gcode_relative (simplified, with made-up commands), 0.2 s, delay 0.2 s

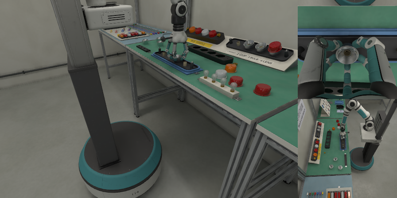R 431 -53 843, 0 0 -100, 77 63 0, 50, tips 0 -33 146, 31 -11 146, 20 27 146, -19 26 146, -32 -11 146. Base. Camera -92 -882 1167, 31 79 -53, 92 -40 -6

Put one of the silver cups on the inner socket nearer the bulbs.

G91 G1 X-0.2 Y0.4 Z0.4 A0.0 B0.0 C0.0 S52.3
M100 (thumb) 0.0 -1.1 0.0
M100 (index) 1.1 0.0 0.1
M100 (middle) 1.2 0.7 -0.2
M100 (ring) -1.1 0.4 -0.7
M100 (little) -1.2 -1.0 -0.2
